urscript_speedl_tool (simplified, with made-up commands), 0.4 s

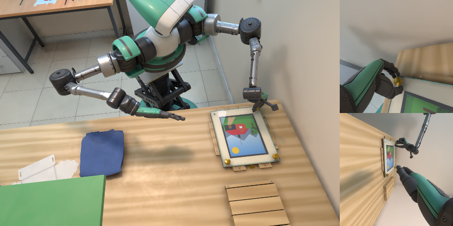R -82 733 407, 34 64 -69, 90 -1 43, 30, tips 55 104 74, 27 144 97, 5 153 102, -18 145 97, -40 123 85. L 388 883 623, 1 100 1, -71 1 -70, 28, tips 15 -25 124, 24 -68 125, 6 -69 125, -10 -41 65, -21 -39 59. Base. Camera 922, -5 82 57, 100 6 0

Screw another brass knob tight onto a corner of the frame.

right: speedl(in_tool([0.000, 0.000, 0.000, 0.00, 0.00, 0.00]), a=5)
right: rq_move(175)
right: set_thumb([0.000, 0.000, 0.000])
right: set_index([0.000, 0.000, 0.000])
right: set_middle([0.000, 0.000, 0.000])
right: set_ring([0.000, 0.000, 0.000])
right: set_little([0.000, 0.000, 0.000])
left: speedl(in_tool([0.001, 0.001, 0.001, -0.01, 0.01, -0.89]), a=5)
left: rq_move(180)
left: set_thumb([0.000, 0.000, 0.000])
left: set_index([0.000, 0.000, 0.000])
left: set_middle([0.000, 0.000, 0.000])
left: set_ring([0.000, 0.003, 0.002])
left: set_little([0.000, 0.000, 0.000])
set_base([0.000, 0.000, 0.000])
